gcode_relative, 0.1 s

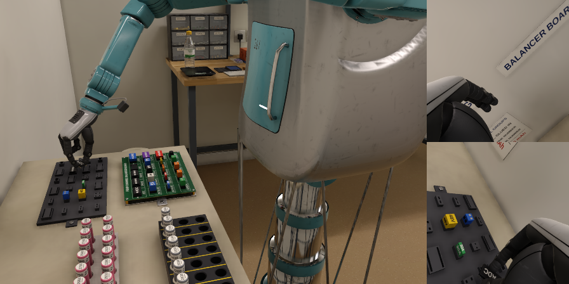R 525 -252 62, 0 0 -100, 86 51 0, 4, tips 15 34 124, 16 60 126, 6 45 64. L 516 -37 507, 0 0 -100, -100 0 0, 96, tips 15 12 123, 21 -106 124, 4 -106 125. Base. Camera 397 654 476, -23 -89 -39, -97 25 0

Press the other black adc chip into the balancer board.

T1 G91 G1 X-4.0 Y-0.7 Z0.8 A0.1 B0.1 C3.9 S0.0
